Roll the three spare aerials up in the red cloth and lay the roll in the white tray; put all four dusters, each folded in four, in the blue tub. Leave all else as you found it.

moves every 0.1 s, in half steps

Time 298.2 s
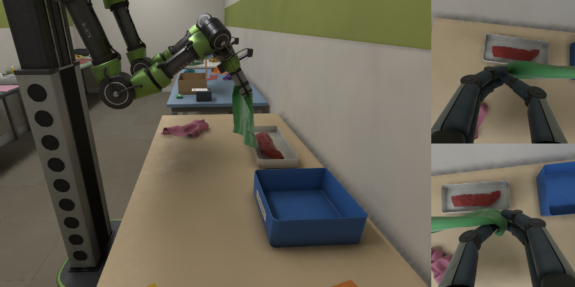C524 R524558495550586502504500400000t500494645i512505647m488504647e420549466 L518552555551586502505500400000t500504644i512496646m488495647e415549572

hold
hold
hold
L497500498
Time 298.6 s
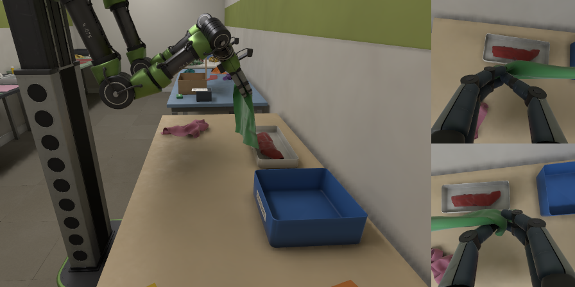C524 R524558495550586502504500400000t500494645i512505647m488504647e420549466 L518552555551586502505500400000t500504644i512496646m488495647e415549572

hold
hold
hold
L497498500
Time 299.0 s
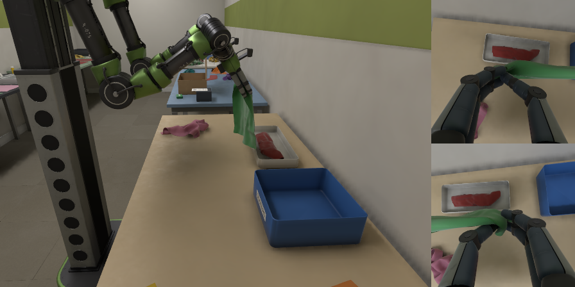C524 R524558495550586502504500400000t500494645i512505647m488504647e420549466 L518552555551586502505500400000t500504644i512496646m488495647e415549572

hold
hold
hold
hold
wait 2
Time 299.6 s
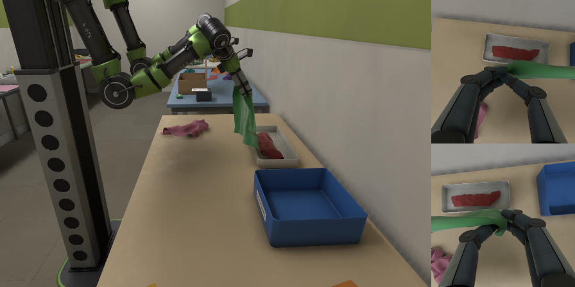C524 R524558495550586502504500400000t500494645i512505647m488504647e420549466 L518552555551586502505500400000t500504644i512496646m488495647e415549572

hold
hold
hold
hold
R500506500500500503500 L499508502500500503500
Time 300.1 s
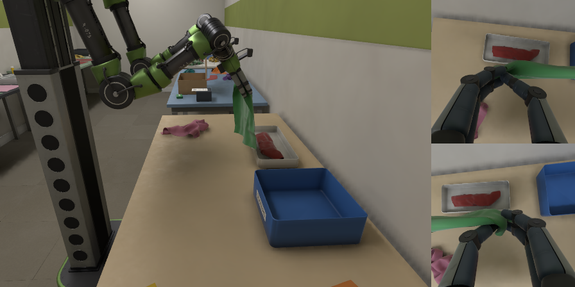C524 R524558495550586502504500400000t500494645i512505647m488504647e420549466 L518552555550586502505500400000t500504644i512496646m488495647e415549572

R502516501499500504500 L500518500500500507500
R506530502500500507500 L502534501500500510500
R509542502499500512500 L502546501499500514500
R503554502499500514500 L490558503500500517500
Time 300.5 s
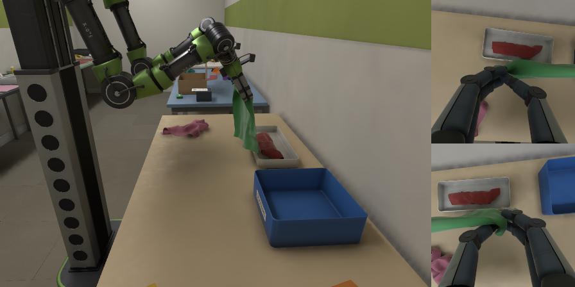C524 R525563495546589502504500400000t500494645i512505647m488504647e422549466 L518558555545589502505500400000t500504644i512496646m488495647e416549572

R494564501500500517500 L476566502500500520500
R474568501500500520500 L454570501500502520500
R454568501500500520500 L437568497498502519500
R440566500500500517500 L427568497500500517500
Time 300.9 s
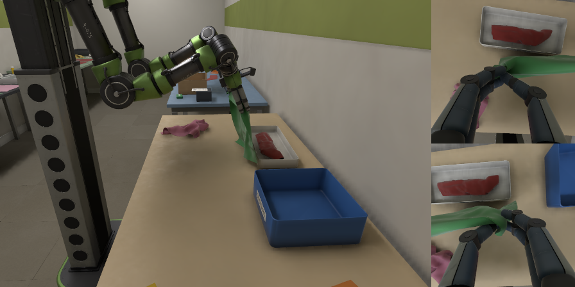C524 R521574496536593501504500400000t500494645i512505647m488504647e421549466 L511570555535594501504500400000t500504644i512496646m488495647e412550572

R434566501500500517500 L422566497500500517500
R433564499500500517500 L424568498500500517500
R436564499498500519500 L424568498498500519500
R436566499498500519500 L424570498500500520500
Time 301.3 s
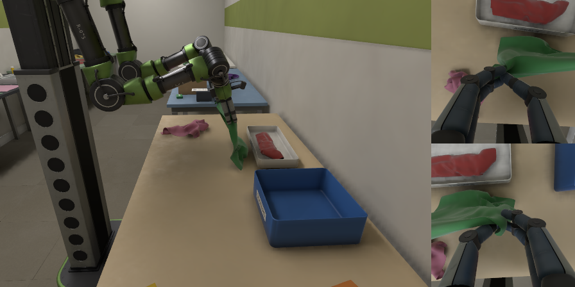C524 R510585496527596501504500400000t500494645i512505647m488504647e413551465 L498581555525597501504500400000t500504644i512496646m488495647e402552572

R436564499500500517500 L424570498500500520500
R433564499500500517500 L425570496500500517500
R431564498500500517500 L425568496499500514500
R431562498500500517500 L424568495499500514500
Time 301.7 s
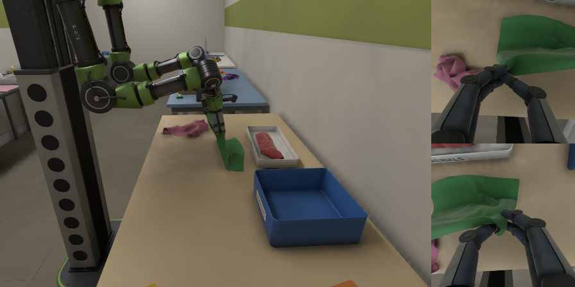C524 R499596496517599501504500400000t500494645i512505647m488504647e407552464 L486593554516599501504500400000t500503644i512496646m488495647e392552573

R430562500499500514500 L425570496499500514500
R432560501499500514500 L425570496499500514500
R430562500499500514500 L424572498500500513500
R431562498499500514500 L424570498500500513500
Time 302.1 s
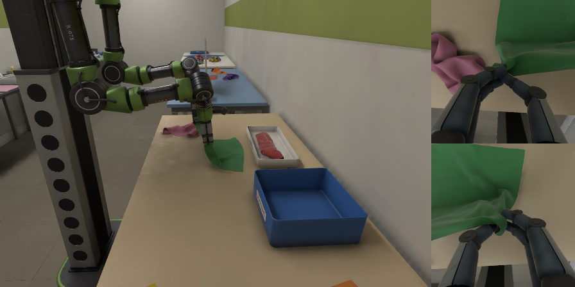C524 R488606496509600500504500400000t500494645i512505647m488504647e399552463 L474605554508600500504500400000t500503644i512496646m488495647e383552573

R431562498500500513500 L424570498500500513500
R430560500500500513500 L422568497499500512500
R428558499500500513500 L422566497499500512500
R430550497 L425558496
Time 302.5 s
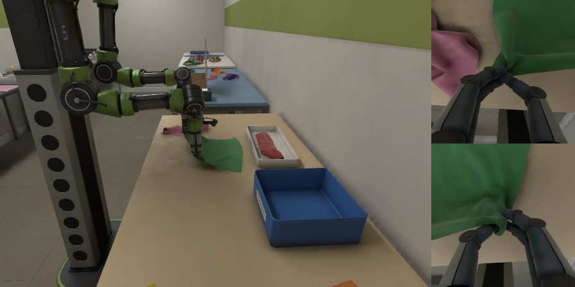C524 R476616495502600500505500400000t500494645i512505647m488504647e393552462 L461616553501600500504500400000t500503644i512496646m488495647e375551573

R434540498 L430548497
R441532498 L437538497
R451524498 L444530498
R461518498 L457522497
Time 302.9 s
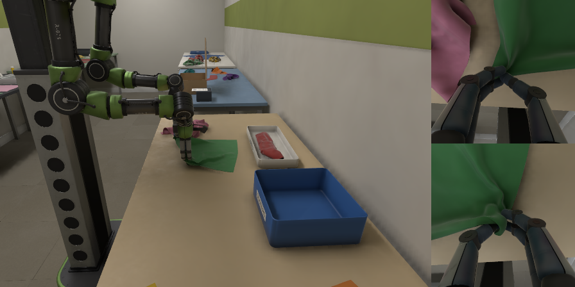C524 R467622495500600500505500400000t500494645i512505647m488504647e385552460 L451622553500600500504500400000t500503644i512496646m488495647e367549573

R471514498 L468516499
L481510498
R491504498
hold
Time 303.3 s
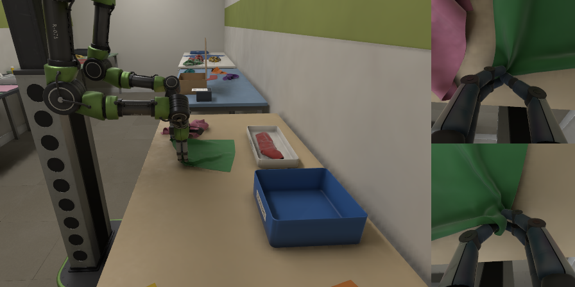C524 R464623495500600500505500400000t500494645i512505647m488504647e382552459 L448624552500600500504500400000t500503644i512496646m488495647e363549574

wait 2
Rt500525485i500481489m500481489 Lt500478486i500517490m500518489
Rt500510493i500494495m500495495 Lt500493495i500504496m500505496
Rt500491499i500510499m500511499 Lt500511500i500489499m500490499
Rt500484500i500515500m500515500 Lt500518502i500484501m500485501
Rt500482502i500516501m500517501 Lt500520502i500483501m500484501
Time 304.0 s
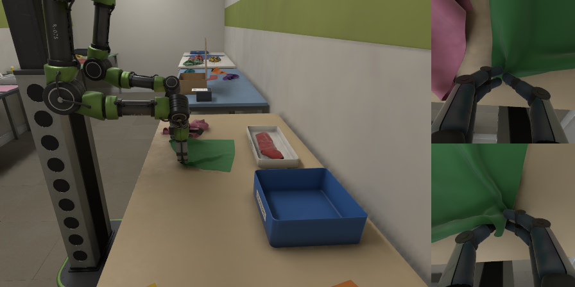C524 R464623495500600500505500400006t500488644i512511645m488511645e382552459 L448624552500600500504500400006t500511644i512488645m488489646e363549574

Rt500489501i500510501m500511501 Lt500512501i500490501m500490501
Rt500496501m500505501 Lt500504500i500496500m500496500
Ri500501500m500501500
Rt500501500i500499500 Li500501500
Rm500499500
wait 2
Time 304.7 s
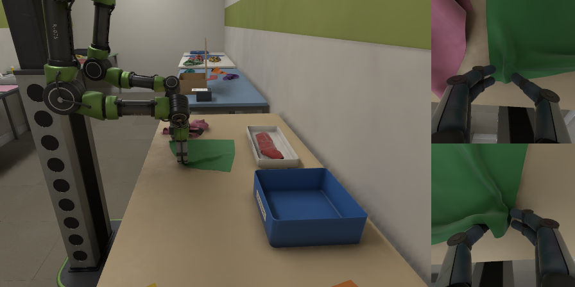C524 R464623495500600500505500400025t500478645i512520646m488521647e382552459 L448624552500600500504500400026t500522645i512479646m488479647e363549574

R494492498 L497488500
R492482494 L497474500
R491468488500502500500 L507460500
R496456485 L523450500
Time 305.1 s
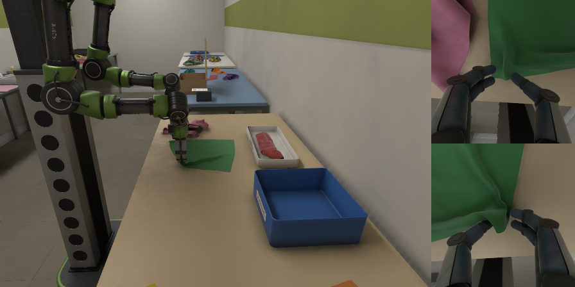C524 R463620494500600500504500400025t500478645i512520646m488520647e381551459 L449620552500600500504500400026t500522645i512480646m488479647e363548574

R516448485500506500500 L553446500
R539446484500508500500 L578448499
R562446484500510500500 L603456500
R576452485500512500500 L617468501
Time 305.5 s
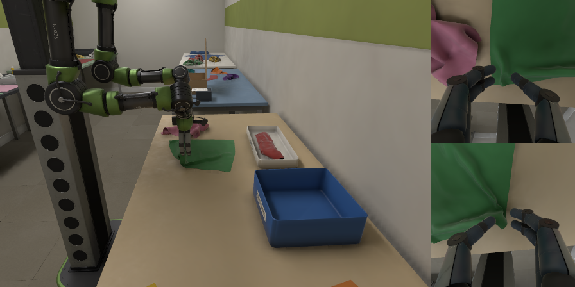C524 R470612491501600500500500400025t500478645i512520646m488520647e383552460 L462612552500600500504500400026t500522645i512480646m488479647e372551573

R587470488500512500500 L624484501500502500500
R593490490500514500500 L629498502
R595508494500514500500 L630506500500504500500
R596514495498514499500 L630510500
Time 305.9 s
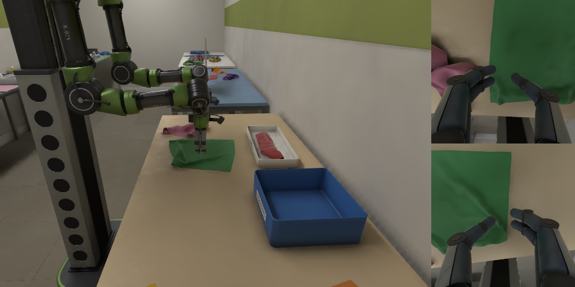C524 R485610490500600500492500400025t500478645i512520646m488520647e396553462 L483612553500600500503500400026t500522645i512480646m488479647e393552572

R596518495498514499500 L630510500
R595520497500514500500 L627512501500502497500
R584528495500512500500 L617516501500504497500
R568534496500510500500 L603522500
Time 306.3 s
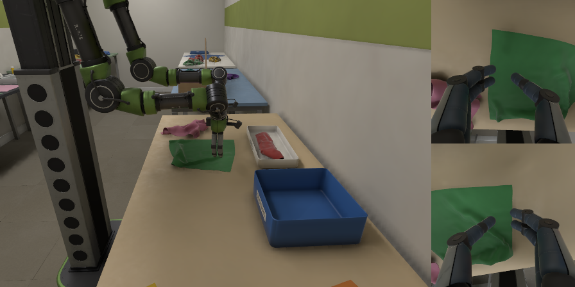C524 R501614489500600500485500401025t500478645i512520646m488520647e411551464 L504615553500600500501500400026t500522645i512480646m488479647e415549572

R548540496500508497500 L577532501
R532540497500508497500 L553540500
R521536498 L533540500
R513528500 L520534500
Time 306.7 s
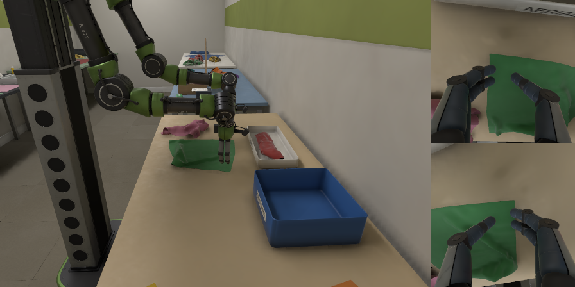C524 R507621489500600500481500402025t500478645i512520646m488520647e417550464 L513621553500600500501500400026t500522645i512480646m488479647e428545572

R507516500 L513520500
L504510501
R498502499
hold
